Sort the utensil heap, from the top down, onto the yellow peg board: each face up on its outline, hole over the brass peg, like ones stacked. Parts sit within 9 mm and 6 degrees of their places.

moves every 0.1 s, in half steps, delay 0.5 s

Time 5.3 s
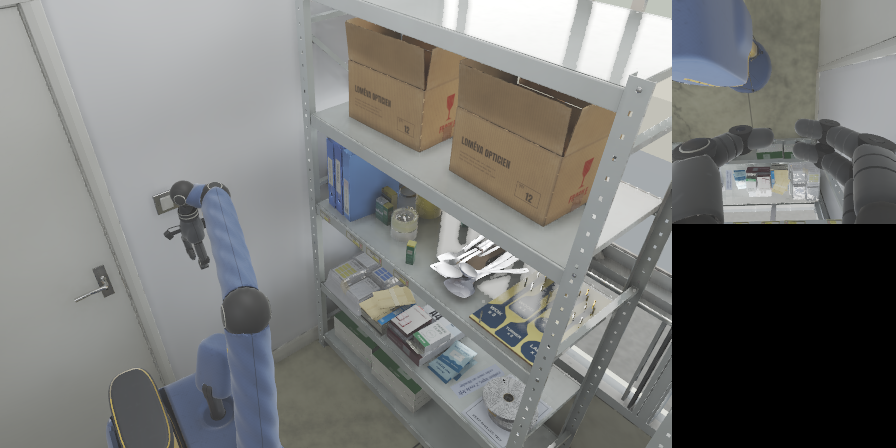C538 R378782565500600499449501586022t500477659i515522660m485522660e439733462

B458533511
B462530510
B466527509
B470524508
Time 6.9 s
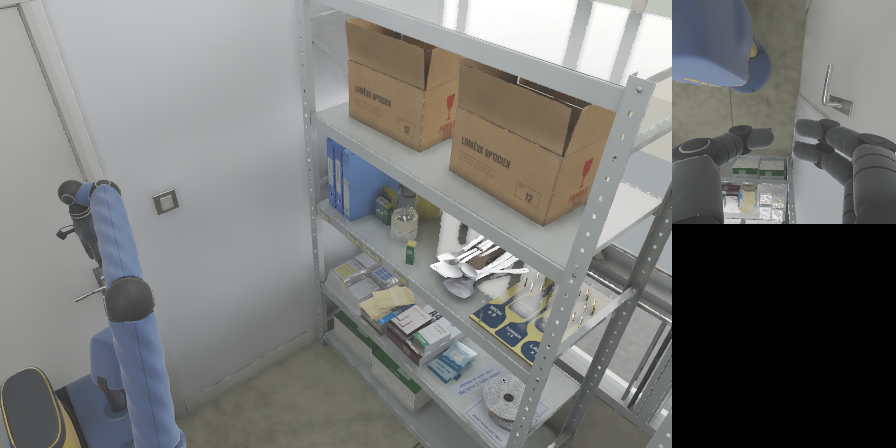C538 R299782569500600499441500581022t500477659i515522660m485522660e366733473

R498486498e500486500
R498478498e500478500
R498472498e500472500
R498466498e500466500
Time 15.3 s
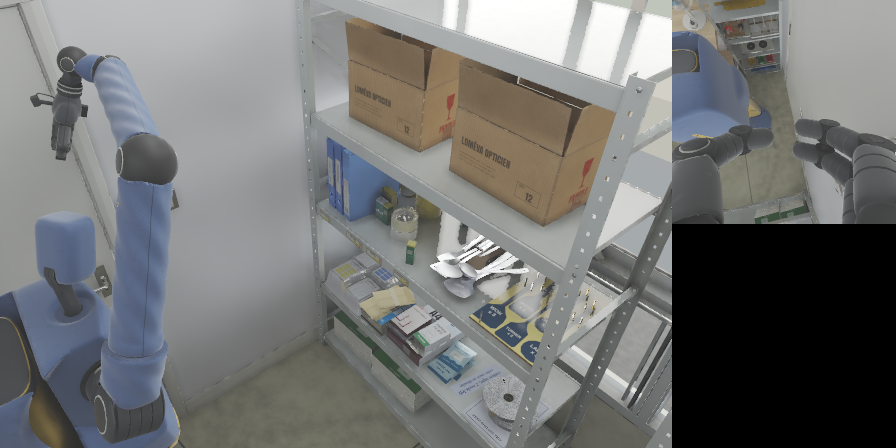C538 R305680565460590483464502593022t500477659i515522660m485522660e400638479

R516492498486512518500
R518490496486512518500e568530504
R518490498484514518500e570534506
R520490500484514518500e568536506
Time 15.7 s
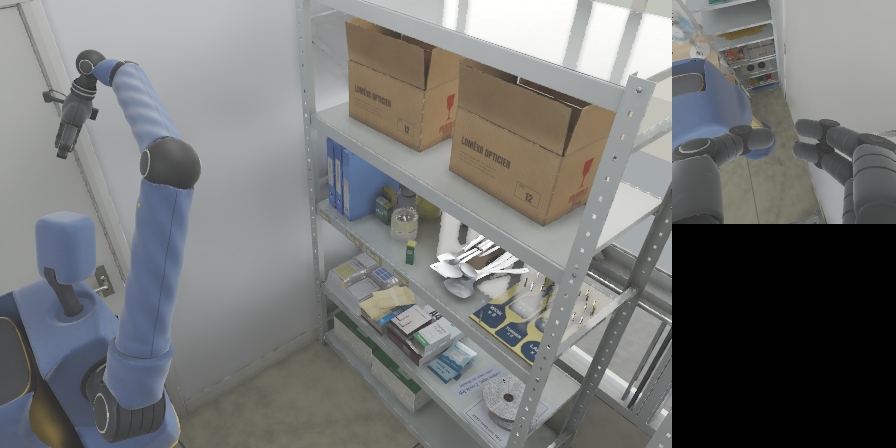C538 R308678564447582479473507596022t500477659i515522660m485522660e414643481

R520490500484514518500e568536506
R522492500482514518500
R524492502482514518500
R524492504480514518500
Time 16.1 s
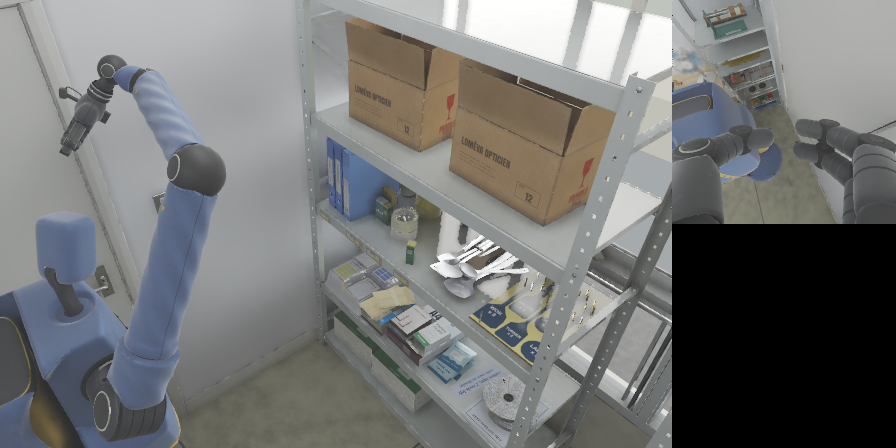C538 R311676563435572476481515597022t500477659i515522660m485522660e427649482

R526492504480512518500
R530494506480512518500e568556506
R532496506480514518500e570558502
R532496506478514518500e568558500
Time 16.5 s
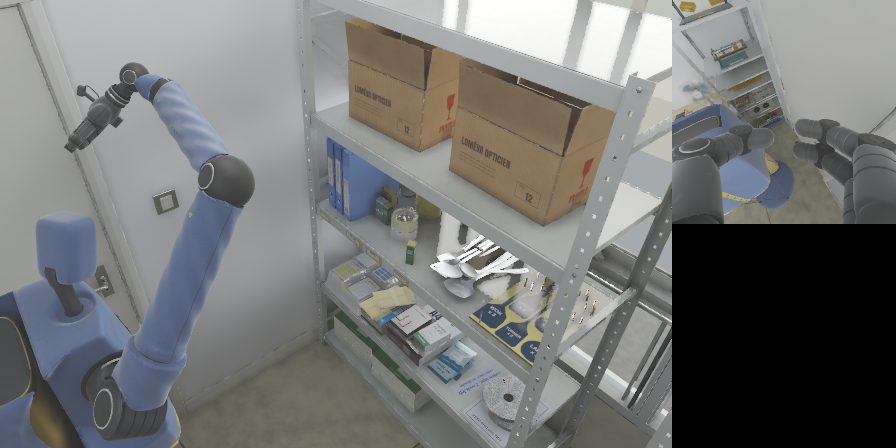C538 R317674564423559475488526596022t500477659i515522660m485522660e441656482

R532496506478514518500e566560500
R534498508478514518500e566562498
R536502510476514518500e564566498
R538504510476514518500e562568496
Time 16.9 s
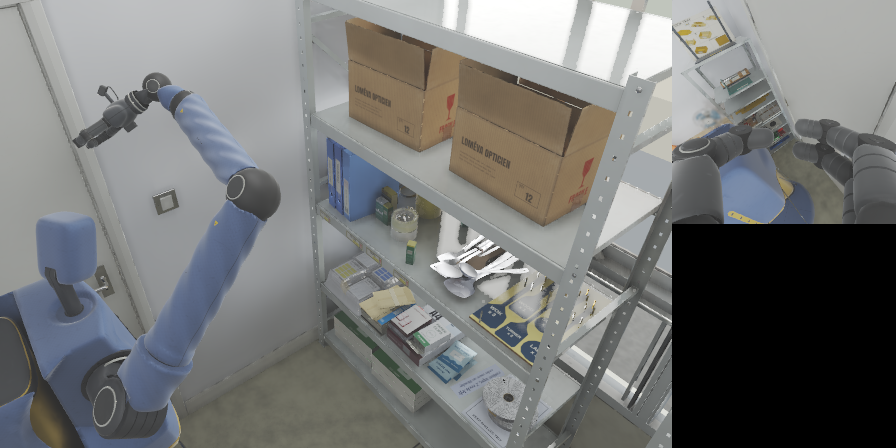C538 R323672565414544475493540592022t500477659i515522660m485522660e455667483

R540504510476512518500e560572494
R542504512476512518500e560574494
R542510512476512518500e558576492
R542512512474512518500e554576490
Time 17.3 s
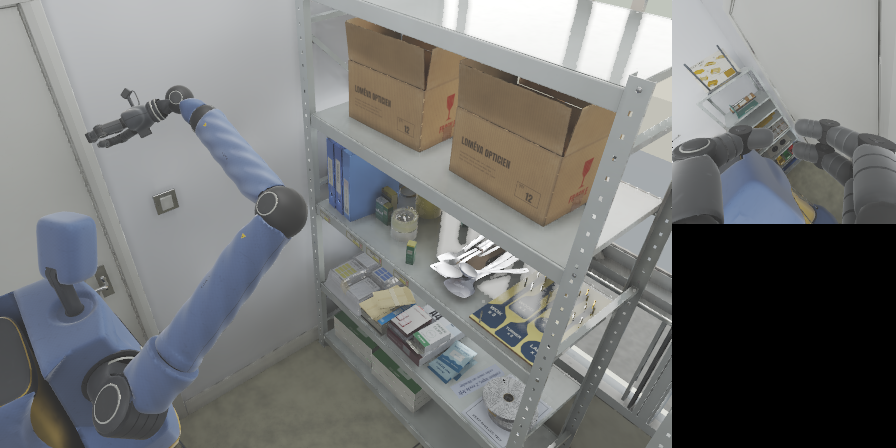C538 R330671566407530477496552585022t500477659i515522660m485522660e465676483

R542514512474512518500e554580486
R544516514474512518500e552582484
R546520514472512518500e550584482
R546522512474512518500e548586478
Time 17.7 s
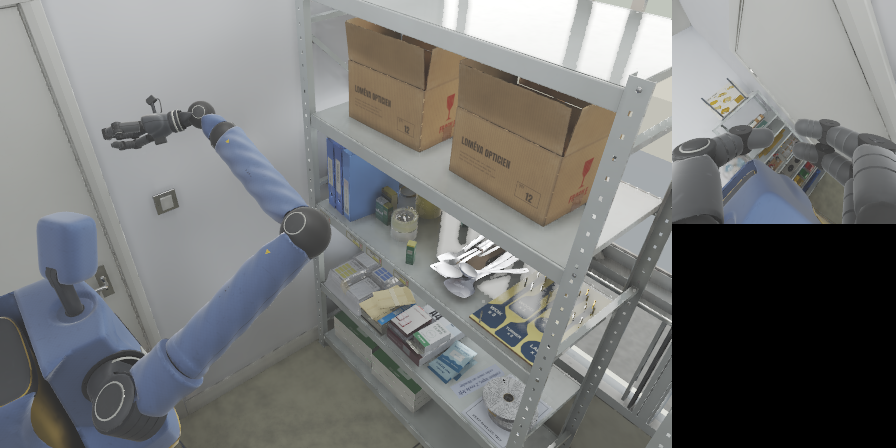C538 R340672569402514483496567574022t500477659i515522660m485522660e477690481

R546526512474512518500e544586476
R548530512472510516500e542588474
R546532512472510516500e538588474
R546536512472510518500e536588470
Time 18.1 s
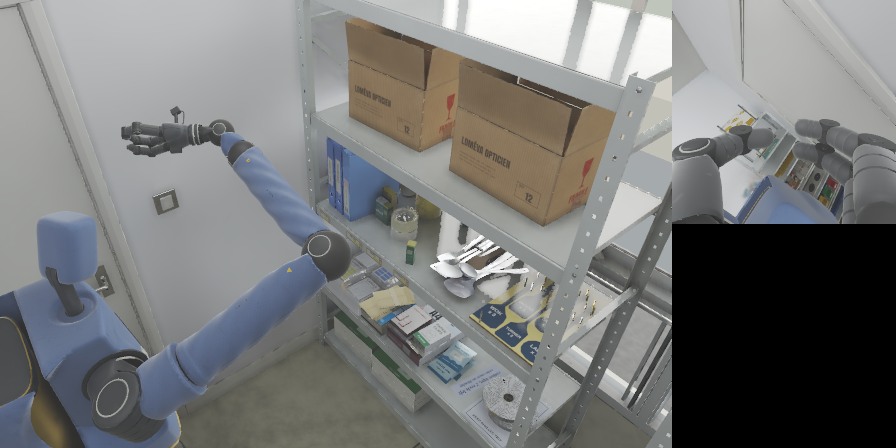C538 R350675572400498490492580560022t500477659i515522660m485522660e489706479

R546538512472510518500e532588470
R546540512472510516500e530590464
R544546510472510516500e526588464
R544548510472510518500e524590458
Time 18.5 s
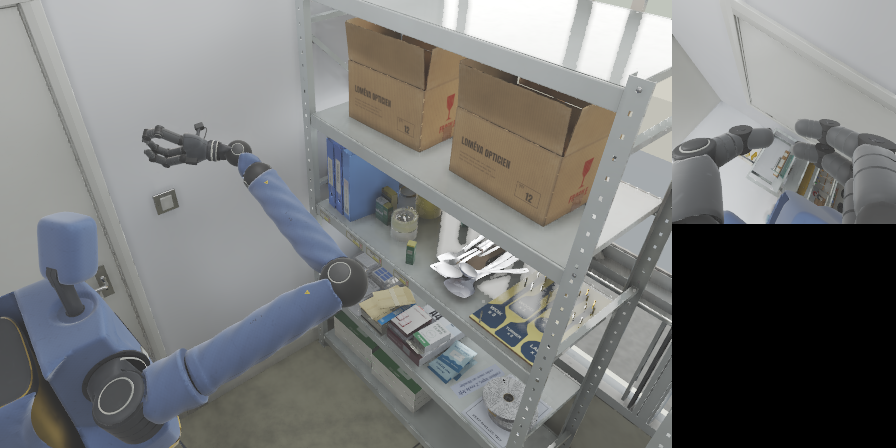C538 R363681575402482502485590541022t500477659i515522660m485522660e500728472

R542552508472510518500e520592456
R542556506472510516500e520590456
R542558506470508516500e514588454
R538556502472508516500e512580450
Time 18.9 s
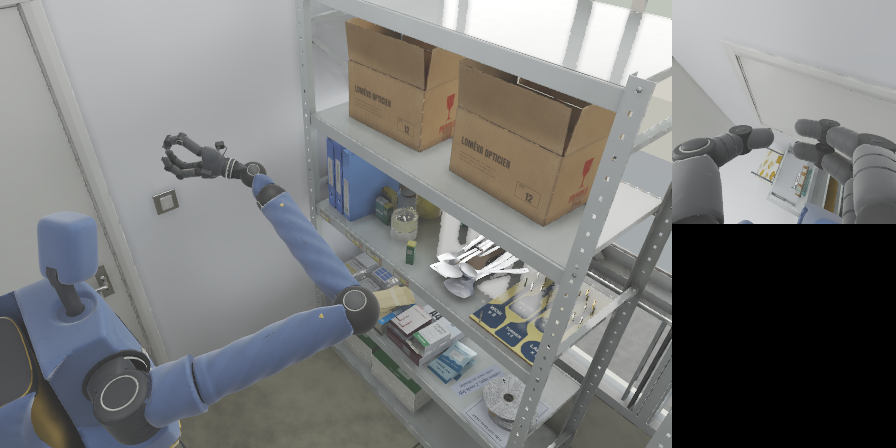C538 R374690578405471515475594522022t500477659i515522660m485522660e506746466

R536566502472510516500e506582450
R534566500472508516500e504580450
R534568500472508516500e502582446
R534570498472510514500e500576440
